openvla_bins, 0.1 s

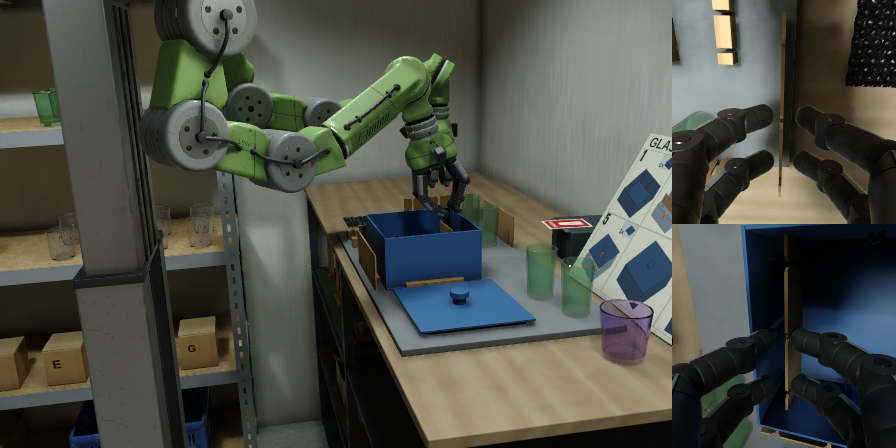R 215 -34 1270, 34 90 29, -93 37 -6, 10, tips 18 -13 147, 18 12 146, -18 12 146, -18 -13 147. L 247 -107 1590, 5 96 26, -15 -25 96, 14, tips 18 15 147, 18 -15 147, -18 -15 147, -18 15 147. Base. Camera 452, -5 -96 -26

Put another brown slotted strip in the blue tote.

127 125 127 126 124 141 19 128 128 128 128 128 128 128 128 128 128 128 128 128 128 128 128 128 128 29 128 128 128 128 128 128 128 128 128 128 128 128 128 128 128
